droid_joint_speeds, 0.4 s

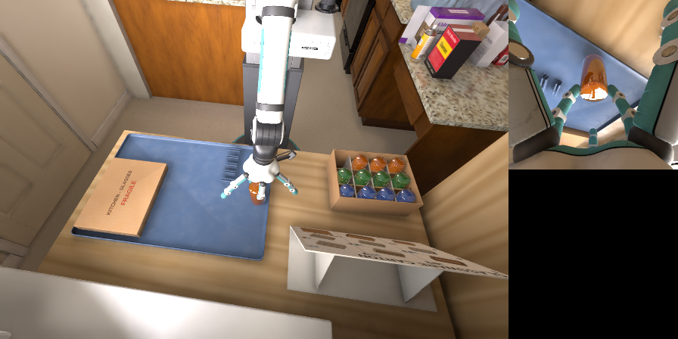R joints -3 49 99 -6 31 30, 609 19 899, 3 -5 -100, 92 -38 5, 158, tips 0 -118 127, 111 -36 129, 19 26 154, -69 95 129, -29 -9 153. Torso joints 806. Base. Camera 986 47 1552, -56 -6 -83, -14 99 2

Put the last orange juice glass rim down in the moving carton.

[-0.24, -0.32, 0.29, 0.03, 0.03, -0.59, 0.00, 0.000, 0.000, 0.000, 0.000, 0.000, 0.000, 0.000, 0.000, 0.000, 0.000, 0.000, 0.000, 0.000, 0.000, 0.000, 0.000, 0.000, 0.000, 0.000]
